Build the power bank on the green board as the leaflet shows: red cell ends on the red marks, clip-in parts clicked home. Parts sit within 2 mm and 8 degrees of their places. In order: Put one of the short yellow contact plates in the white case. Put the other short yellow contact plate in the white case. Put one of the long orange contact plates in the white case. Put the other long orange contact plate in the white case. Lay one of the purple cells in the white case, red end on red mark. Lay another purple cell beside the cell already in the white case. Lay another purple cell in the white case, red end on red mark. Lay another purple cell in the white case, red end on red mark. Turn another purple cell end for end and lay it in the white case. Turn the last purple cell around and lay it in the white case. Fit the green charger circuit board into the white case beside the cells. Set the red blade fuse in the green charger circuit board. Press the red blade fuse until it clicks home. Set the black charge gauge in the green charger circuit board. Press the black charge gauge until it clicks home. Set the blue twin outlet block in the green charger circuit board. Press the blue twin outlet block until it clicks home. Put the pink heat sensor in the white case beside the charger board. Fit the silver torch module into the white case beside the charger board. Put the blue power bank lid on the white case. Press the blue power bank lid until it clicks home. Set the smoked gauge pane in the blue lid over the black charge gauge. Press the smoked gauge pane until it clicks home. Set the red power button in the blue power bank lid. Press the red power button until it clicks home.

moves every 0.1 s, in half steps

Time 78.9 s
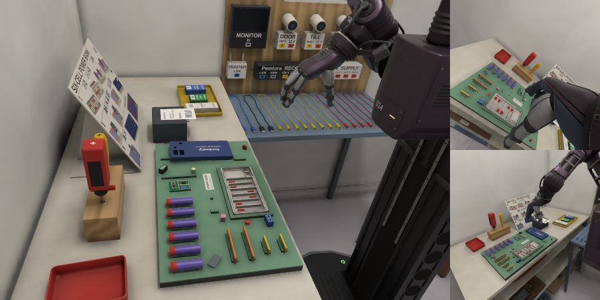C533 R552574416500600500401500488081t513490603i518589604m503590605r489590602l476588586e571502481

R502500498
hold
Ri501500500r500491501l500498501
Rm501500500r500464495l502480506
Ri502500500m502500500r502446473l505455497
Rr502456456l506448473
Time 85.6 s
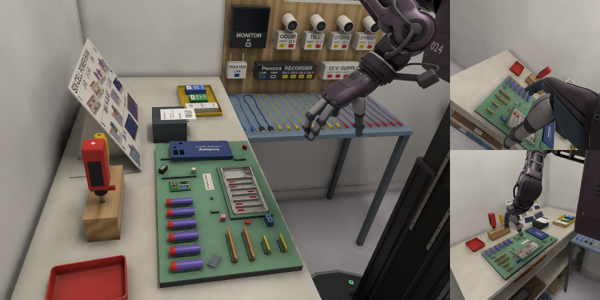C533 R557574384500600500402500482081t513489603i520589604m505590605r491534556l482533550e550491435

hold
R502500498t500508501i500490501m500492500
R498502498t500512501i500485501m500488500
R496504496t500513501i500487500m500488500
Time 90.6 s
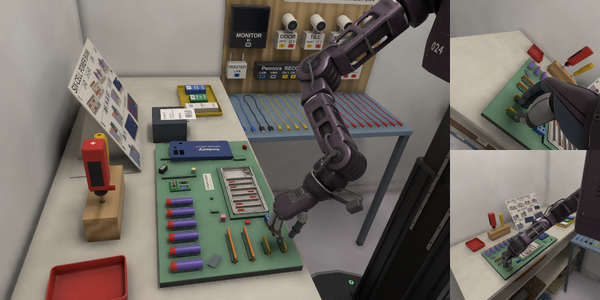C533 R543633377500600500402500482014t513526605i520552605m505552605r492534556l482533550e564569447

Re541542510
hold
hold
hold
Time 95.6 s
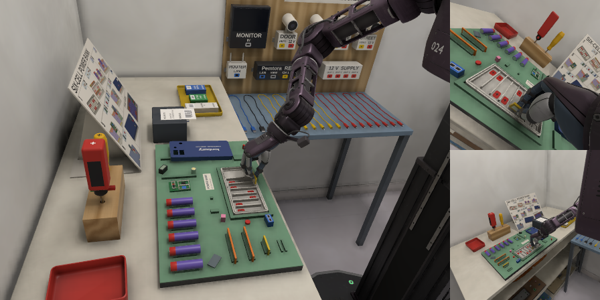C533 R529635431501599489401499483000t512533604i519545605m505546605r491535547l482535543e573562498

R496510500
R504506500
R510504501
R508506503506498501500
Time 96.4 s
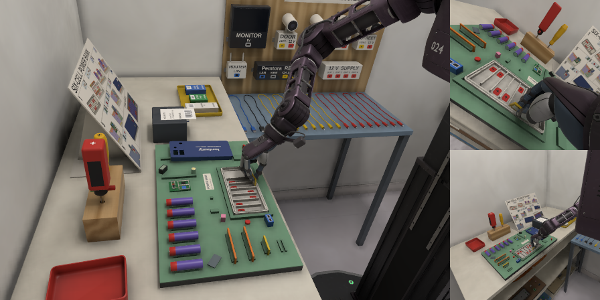C533 R530638432503600493401501484000t512533605i519545605m505546605r491535547l482535543e573563496

R501500490520498504500e482502476
hold
R502498496506500501500
hold
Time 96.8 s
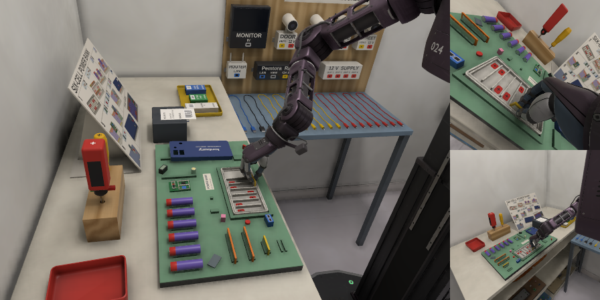C533 R530638431501600502401501483000t513533605i519545605m505546606r491536547l482535543e570563493

hold
hold
hold
hold
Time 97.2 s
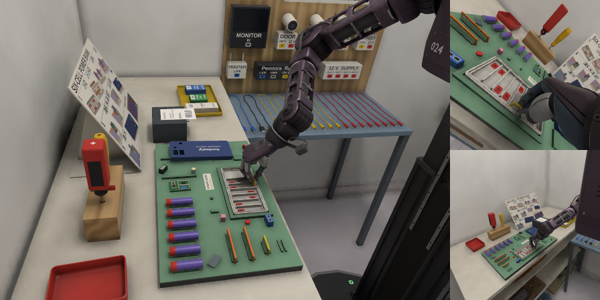C533 R530638431501600502401501483000t513533605i519545605m505546606r491536547l482535543e570564493

R500500496
Rt501509497i500496499m500496498
hold
hold
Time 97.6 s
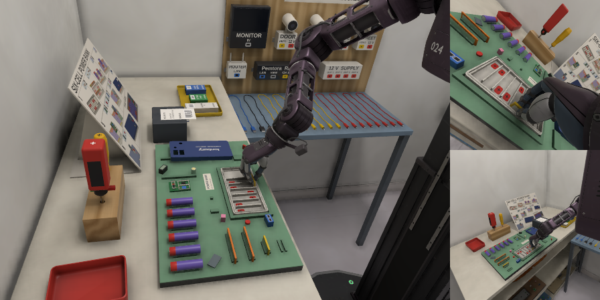C533 R530638431501600502401501483000t513533605i520545606m506546605r491536547l482535543e570564492

R502502498t501507498i499497499m500497499
Rt500502499i499499499m500499499
Rt500499500i500501500m500501500
Rt500497500i500503500m500503500
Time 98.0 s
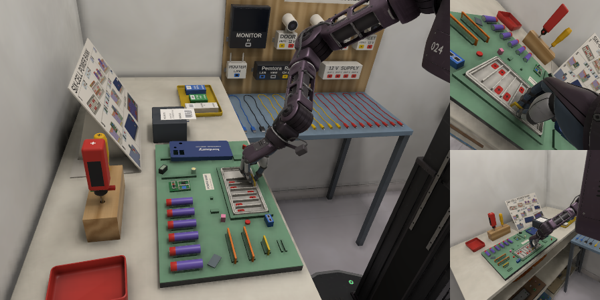C533 R530638431501600502401501483002t512532605i520546606m506547605r491536547l482535543e570564492

Rt500495500i500505500m500505500
Rt500493500i500506500m500506500r500500501l500499503
R500498500t500493500m500504500r500498505
R500492500t500497500i500502500r500499504l501498505
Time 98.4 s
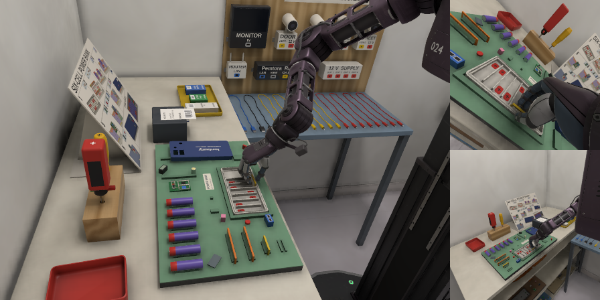C533 R530638431501600502401501483015t512525604i520552606m506552605r491535550l482534545e570564492

R500484498t501500500l500500503
R502480496t500501500r500498503l500500503
R503478488t500501500r500498503
R504478476
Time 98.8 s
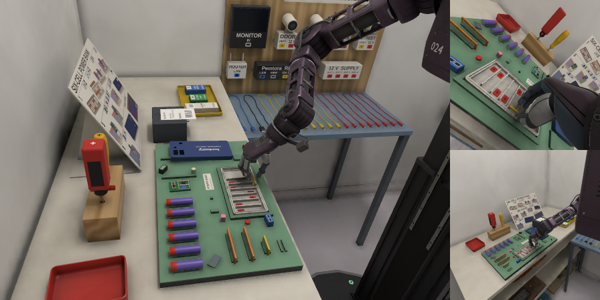C533 R530635430501600502401501483014t512526604i520552606m506553605r492533553l481534548e570563493

R503480451r500500501
R503484429498500500500r500501501l501500501
R507488405
R507492389r500501501e478522414
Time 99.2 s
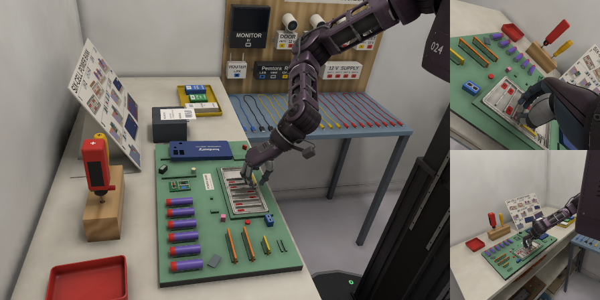C533 R530632416501600501401501483014t512526604i520552606m506553605r492533555l482534550e567566485

R509494383l500499501e479522402
R509496381e484520395
R509500381498498502500e492520394
R509504383e500514394
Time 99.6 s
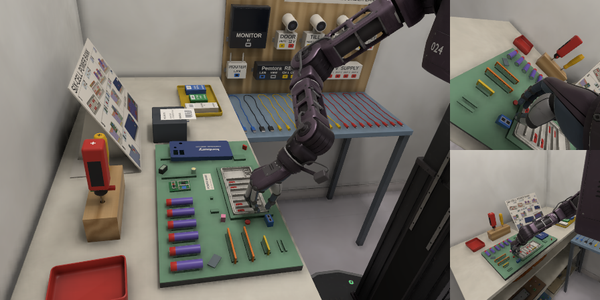C533 R531631396501600501401501483014t512526604i520552606m506553605r492534555l482533550e564570465

R508508395e504510399
R508510411
R506514437
R504516459
